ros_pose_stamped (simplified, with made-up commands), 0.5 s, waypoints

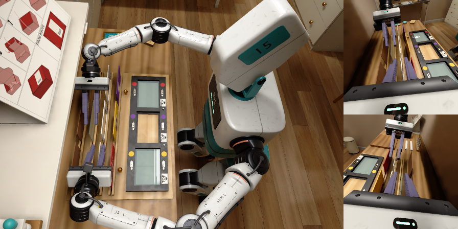R 604 46 136, -2 85 -53, 100 2 0, 26. L 565 157 136, 0 -85 -53, -100 0 1, 26. Base. Camera 400 493 1018, -10 -48 -87, -99 3 10
right_pose: {position: {x: 0.6037, y: 0.0458, z: 0.1360}, orientation: {x: -0.615, y: -0.623, z: -0.338, w: 0.346}}
right_gripper: {position: 0.0258}
left_pose: {position: {x: 0.5654, y: 0.1565, z: 0.1360}, orientation: {x: 0.620, y: -0.617, z: 0.342, w: 0.344}}
left_gripper: {position: 0.0258}
base: {forward: 0.0000, left: 0.0000, turn_left: 0.000}

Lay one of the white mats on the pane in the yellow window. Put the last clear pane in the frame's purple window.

right_pose: {position: {x: 0.6118, y: 0.0497, z: 0.1350}, orientation: {x: -0.617, y: -0.620, z: -0.340, w: 0.344}}
left_pose: {position: {x: 0.5655, y: 0.1569, z: 0.1361}, orientation: {x: 0.621, y: -0.616, z: 0.343, w: 0.343}}
base: {forward: 0.0001, left: 0.0000, turn_left: 0.000}
